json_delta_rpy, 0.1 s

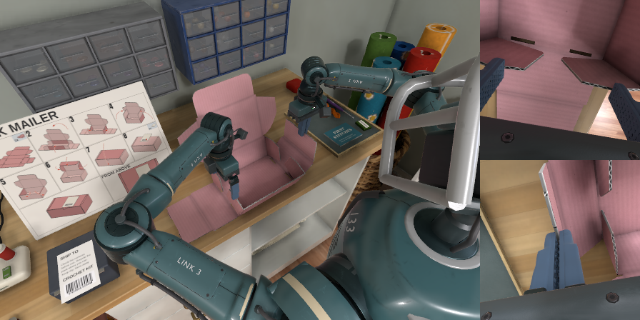R 470 -172 147, 0 0 -100, -1 100 0, 2. L 465 128 101, -2 -1 -100, -100 -1 2, 108. Base. Camera 29 325 706, 59 -34 -73, -53 -84 -4

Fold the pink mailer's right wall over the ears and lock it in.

{"right": {"position": {"x": -0.3, "y": 15.2, "z": 6.9}, "rotation": {"roll": 0.0, "pitch": 0.1, "yaw": 0.4}, "grip": 0.00}}
